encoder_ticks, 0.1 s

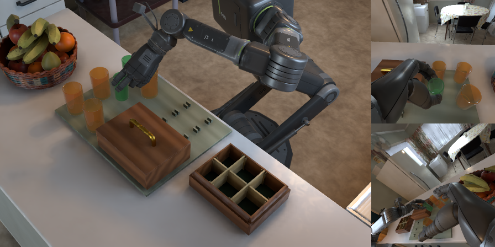R joints 75 51 -18 113 -78 63 -100, 455 -133 302, -14 97 -19, 99 14 -2, 96, tips 15 -12 123, 21 106 124, 4 106 125, -13 107 122, -28 104 102. L joints 134 52 -106 113 69 -72 117, 572 198 138, 36 -43 -83, -76 -65 1, 34, tips 14 -20 124, 24 -70 125, 6 -70 126, -10 -40 58, -21 -40 53. Torso joints 182. Base. Camera 868 1167 1039, -31 -60 -73, -90 44 2
2901,2624,1841,3333,1156,2769,914,96,15,-12,123,21,106,124,4,106,125,-13,107,122,-28,104,102,3569,2641,843,3332,2837,1231,3379,34,14,-20,124,24,-70,125,6,-70,126,-10,-40,58,-21,-40,53,182,0,0,2048

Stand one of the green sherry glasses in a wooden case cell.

2901,2624,1840,3333,1155,2769,915,96,15,-12,123,21,106,124,4,106,125,-13,107,122,-28,104,102,3621,2683,856,3320,2887,1185,3329,20,16,-38,120,23,-61,123,6,-61,123,-10,-41,57,-21,-41,51,182,0,0,2048
